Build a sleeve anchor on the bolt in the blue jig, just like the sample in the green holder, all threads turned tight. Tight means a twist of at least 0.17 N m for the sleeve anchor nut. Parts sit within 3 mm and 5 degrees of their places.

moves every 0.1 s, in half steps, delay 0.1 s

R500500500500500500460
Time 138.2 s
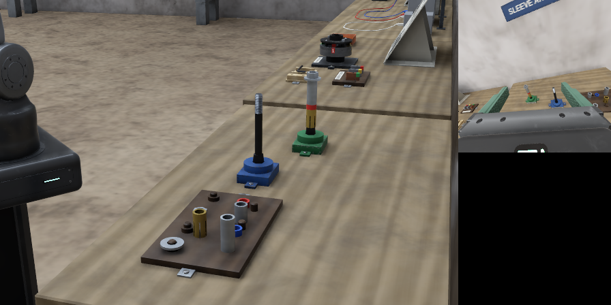C520 R450520606596523487483521404110e352476539

R508510494500502502460
R522526487499506506460
R533546475498510508500
R541564458499516512500
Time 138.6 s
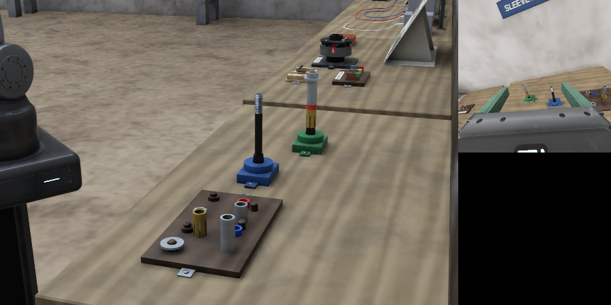C520 R453524604595526484479520404104e351475543

R540574442501518515460
R539576431500518516470
R535576422500520516500
R531576419500520516500
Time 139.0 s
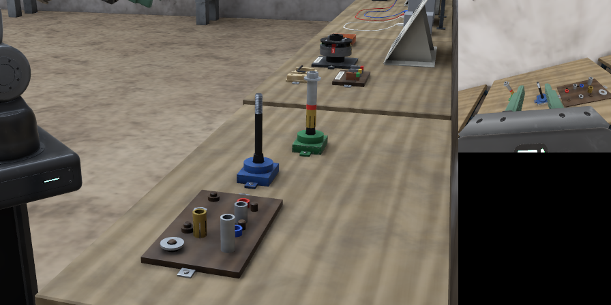C520 R461540590589536471464516408042e347469562

R528574418502518517500
R526572416503518515500
R525572413503520515500
R523574413503520515500
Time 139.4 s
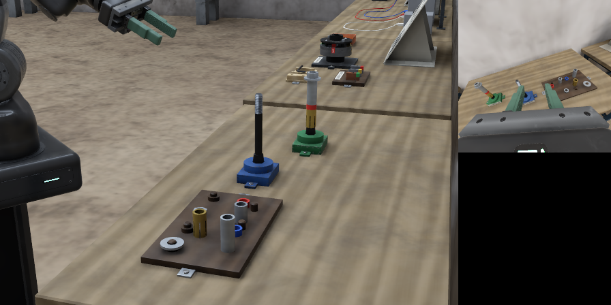C520 R468559570577548458447511416042e363464582

R520572414505518515500
R520570414507518516500
R522570415505518515500
R522572415505518514500
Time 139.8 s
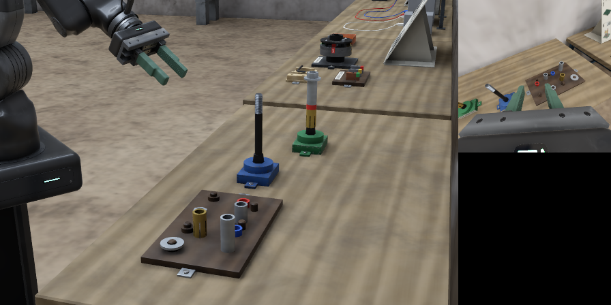C520 R472573553566557451437508423042e380464582

R520570414507518514500
R520568416507518514500
R519568418507518514500
R521570419509518512500
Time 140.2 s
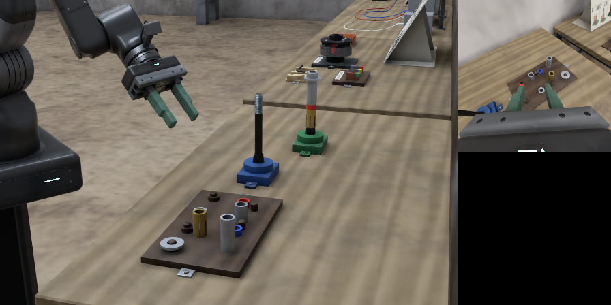C520 R477588534553566447426504433042e403468572

R521570419509518512500
R519568418509518512500
R518564424508516510500
R516558432508514508500
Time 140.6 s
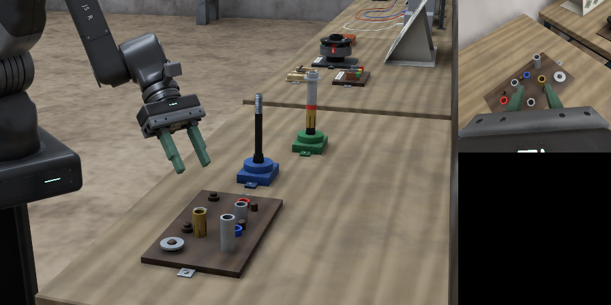C520 R483606514537575446417501445042e424479555

R512546447506512508500
R509530463505508505500
R505514481
R499504494500502500500
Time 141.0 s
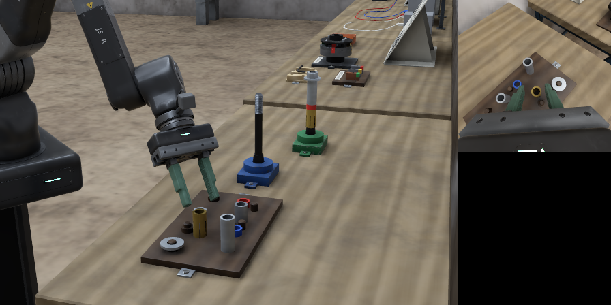C520 R485614505531579447413500450042e430485549

R498498501
hold
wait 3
R496496501
hold
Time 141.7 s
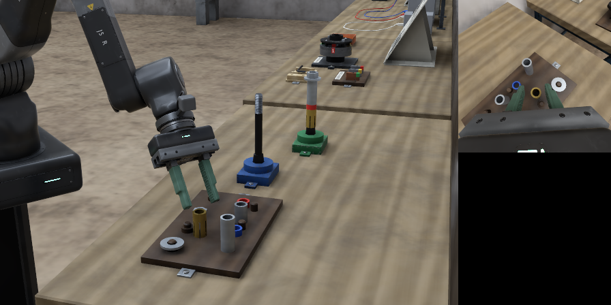C520 R485614505530579447413500451042e431486549

hold
R498502501
R500514500
R499528498
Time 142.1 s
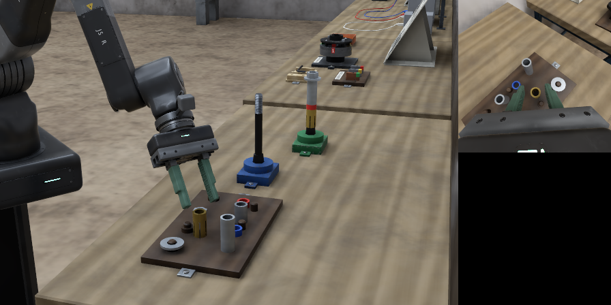C520 R485614505530579447413500450042e431485549

R499540496
R499542498
R498534500
R498522501
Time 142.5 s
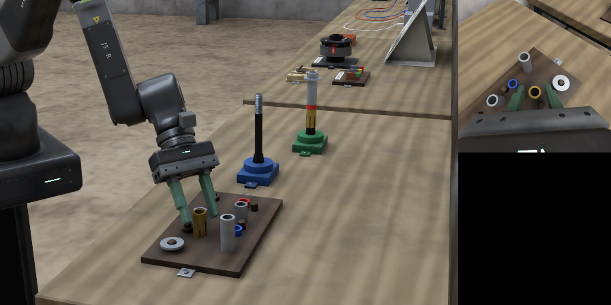C520 R485622504530579447413500451042e436491544

R498510501
hold
hold
R498498501500500500460
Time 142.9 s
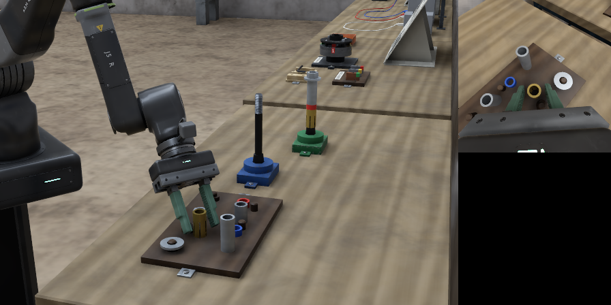C520 R485625504530579447413500451042e438493542

R498498501500500500460
R498498501500500500460
R498498500500500500464
hold
hold
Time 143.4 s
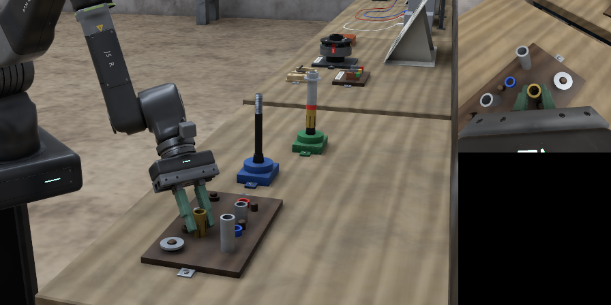C520 R485625504530579447413500451023e437493542

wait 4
R499480504
R500458508500498500500
R504442528500494500500
R511436550500490500500
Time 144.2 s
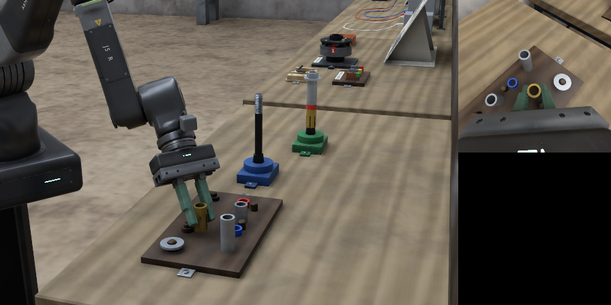C520 R485621505531579447413500450023e435490545

R516438572500484500500
R519444585500480500500
R522448589500480500500
R522452591500480500500
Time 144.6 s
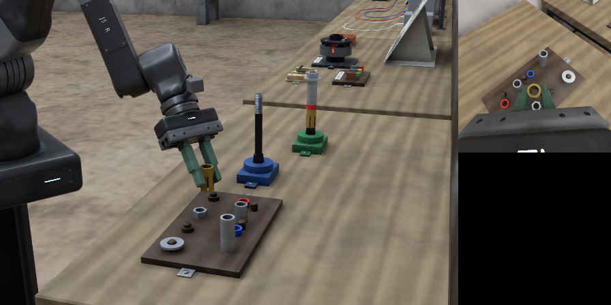C520 R489608519536579451420500441023e428481558

R522452591500480500500
R522454591500480500500
R522454591500480498500
R522452589500480498500
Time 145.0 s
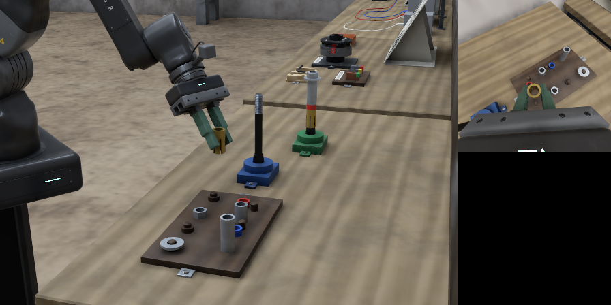C520 R495596543544579458431500428023e420473576

R522452591500480500500
R522454591500478500500
R522454591500478500500
R522454589500480500500
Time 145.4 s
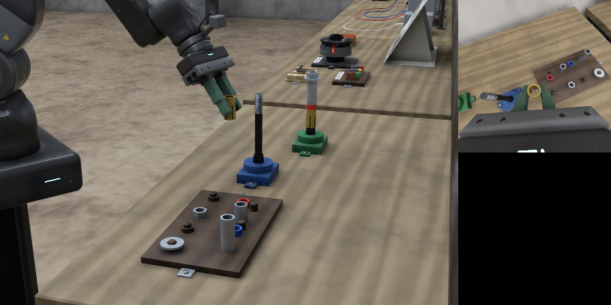C520 R500587561550579464442500419023e414471584

R520458583500482500500
R516464570502484500500
R511472550502488500500
R507482532500492500500
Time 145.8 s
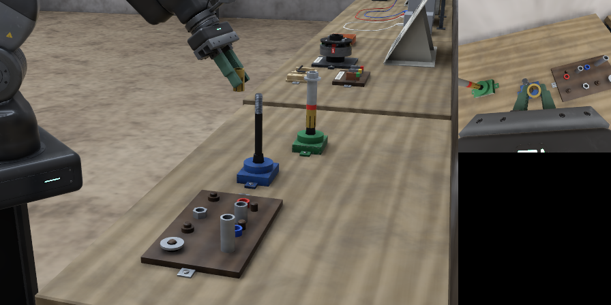C520 R504578579554579472454500411023e408469590

R503490515
R499496504
hold
hold
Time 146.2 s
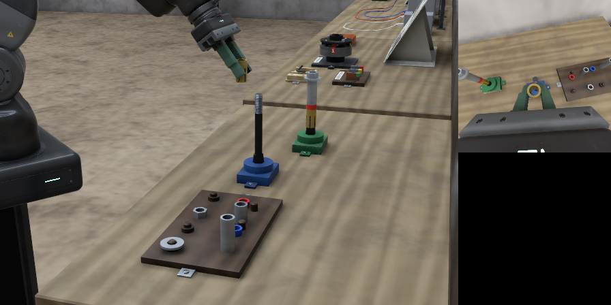C520 R505576584555579474457500410023e406468591

hold
hold
R499498498
R499500496
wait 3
R515500489
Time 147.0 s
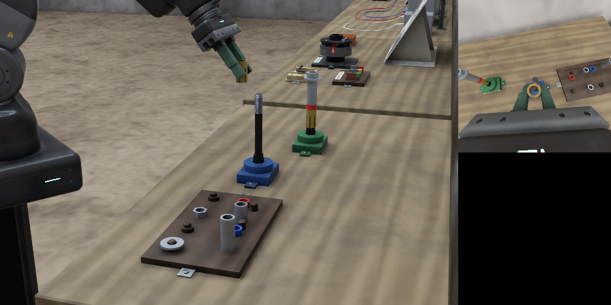C520 R506576583555579474457500410023e407469591

R531502481
R538506478
R533508481
R520514486
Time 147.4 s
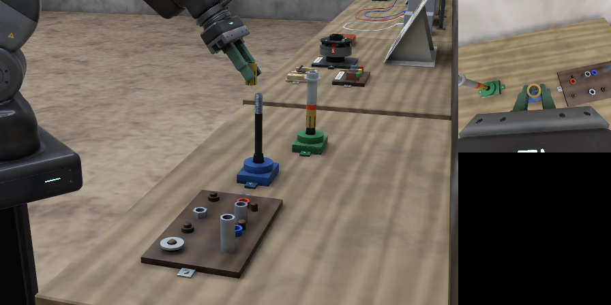C520 R511577580555579474457500410023e412470591

R506518493
R498520500
R498520500
R499530498
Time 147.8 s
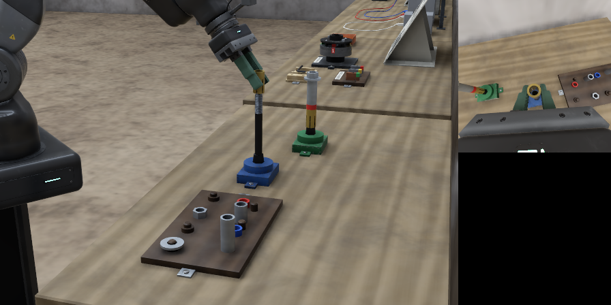C520 R514581579555579473457500410023e416472590

R499546498
R498564500
R498576500
R498582500
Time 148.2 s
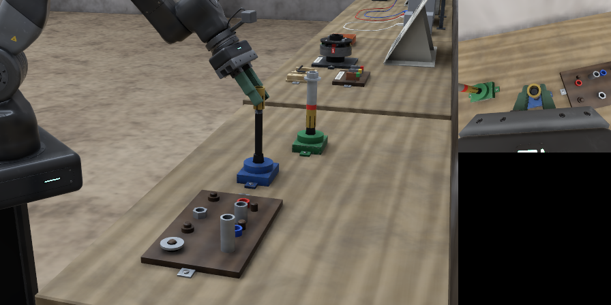C520 R514591578555579473457499410023e424476590

R498582500
R496570499
R496554499
R498536500
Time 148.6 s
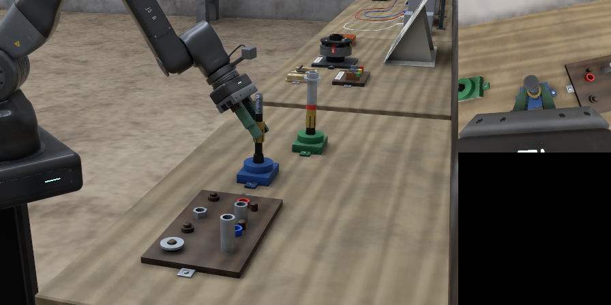C520 R514609578555579473457499410023e438484586

R498522500
hold
R498500500
hold
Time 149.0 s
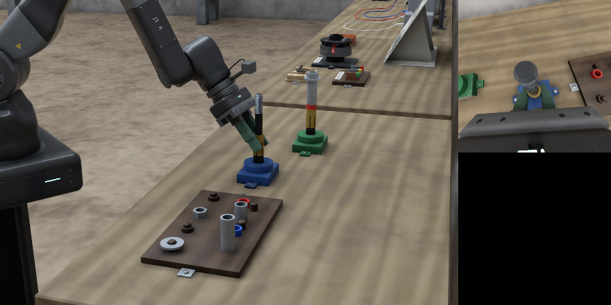C520 R514615578555579474457500410023e443487585

hold
R498500500500500500519
hold
hold
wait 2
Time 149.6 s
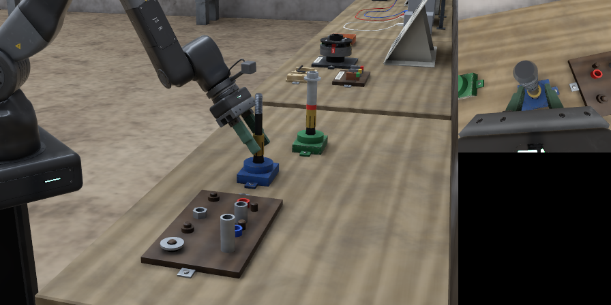C520 R514615578555579474457500410042e443487585

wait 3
R482490508
R463480516
R441470517500502498500
R424468507500506498500
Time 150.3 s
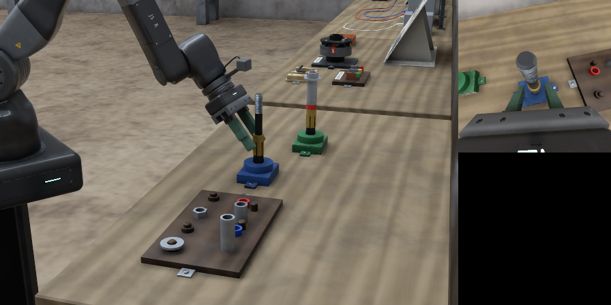C520 R509612581555579474457500410042e437483586

R438486465500514500500
R467510420500520500500
R494526396500522500500
R509532393500520500500
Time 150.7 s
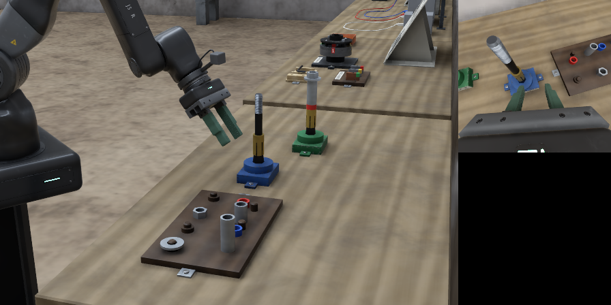C520 R499610573553579469449500414042e434481582

R514534396500520500500
R514532398500520500500
R512530406500518500500
R510526416498516500500
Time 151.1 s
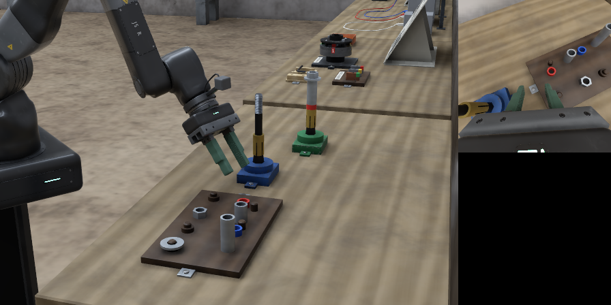C520 R502619547547579460435501424042e442488566

R506518438498512500500
R503510462500508500500
R500504482
R499500496498502500500
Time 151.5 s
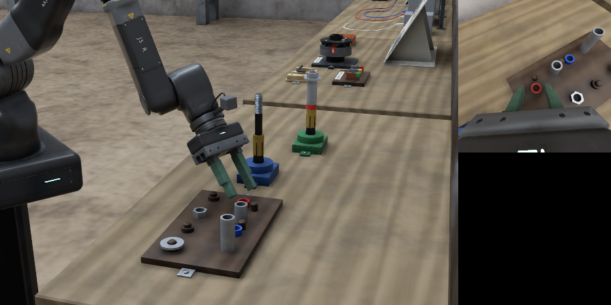C520 R504623535543579457429500430042e445492560

hold
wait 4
R498498501
hold
hold
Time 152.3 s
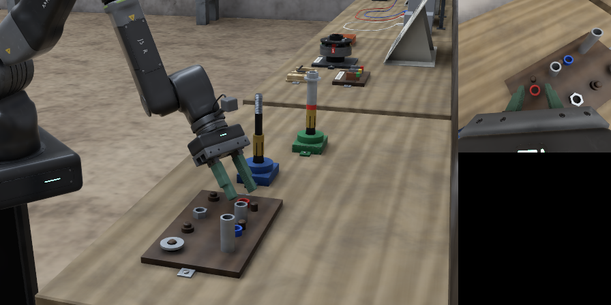C520 R504623535543579456428500430042e445492561

hold
R501506496
R503516495
R501518494
R499514498
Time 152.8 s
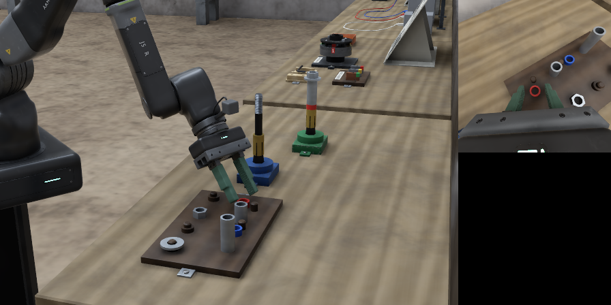C520 R504625534543579456428500430042e447494559

R498508500
hold
hold
R498496501500500500460
